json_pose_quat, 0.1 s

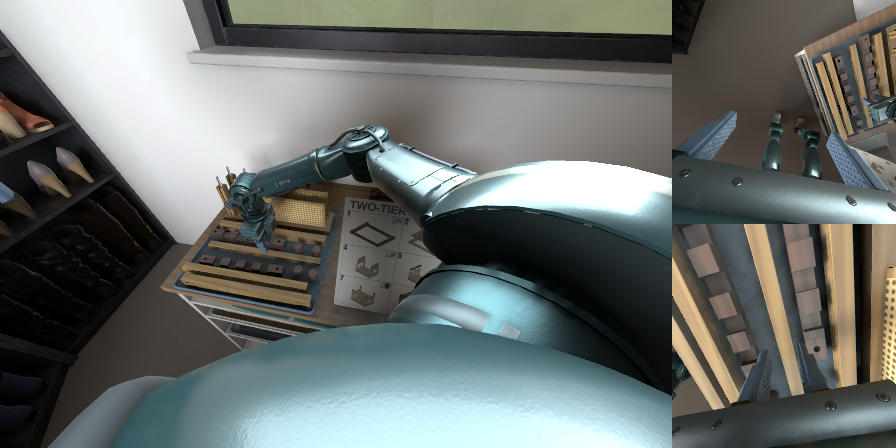R 543 -178 68, -1 0 -100, 60 -80 -1, 30. L 526 169 436, 0 0 -100, 0 -100 0, 110. Base. Head -42 47. Camera 89 -53 608, 51 -46 -73, -67 -74 0
{"right": {"position": [0.543, -0.178, 0.068], "rotation": [0.002, -0.948, -0.317, 0.003], "gripper": 0.030}, "left": {"position": [0.526, 0.169, 0.436], "rotation": [0.000, -1.000, 0.000, 0.000], "gripper": 0.110}, "base": [0.000, 0.000, 0.000], "head": [-0.733, 0.820]}

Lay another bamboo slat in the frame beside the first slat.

{"right": {"position": [0.561, -0.165, 0.056], "rotation": [0.001, -0.948, -0.317, -0.001]}}
